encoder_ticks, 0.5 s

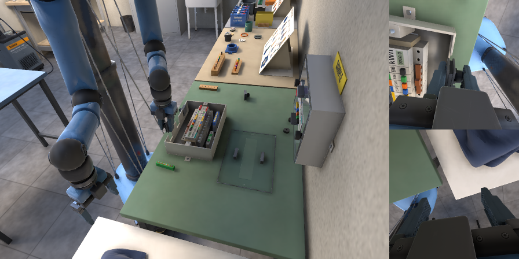R joints 48 11 96 0 -107 -48, 361 -528 132, 0 0 -100, 0 -100 0, 94. L joints -52 12 88 2 -102 -27, 335 -128 100, -5 -1 -100, -98 -17 5, 30. Torso joints 832. Base. Camera 818 -707 738, -39 64 -67, 89 45 -8
2594,2174,3141,2048,829,1502,94,1454,2189,3055,2076,884,1736,30,832,0,0,2048

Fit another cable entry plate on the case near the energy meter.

2594,2174,3141,2048,829,1502,94,1457,2193,3017,2081,915,1739,26,832,0,0,2048
